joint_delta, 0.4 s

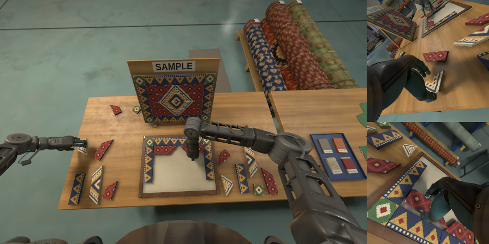R joints 53 28 -88 103 79 -89 -108, 325 -59 848, 21 1 -98, -98 -4 -21, 45, tips 15 16 124, 24 76 125, 6 76 125, -10 42 56. L joints 10 81 -45 62 139 -67 -118, 341 620 841, 0 0 -100, -32 95 0, 56, tips 15 -11 125, 24 -82 126, 7 -82 125, -10 -40 66. Torso joints 429. Base. Head 0 69. Camera 216 0 1567, 36 0 -93, 0 -100 0

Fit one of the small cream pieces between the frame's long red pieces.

R490497493482489513488485t501515498i499493499m499493498r500500500 L539469457461496499482501t500500500i500500500m500500500r500500499 B500500500
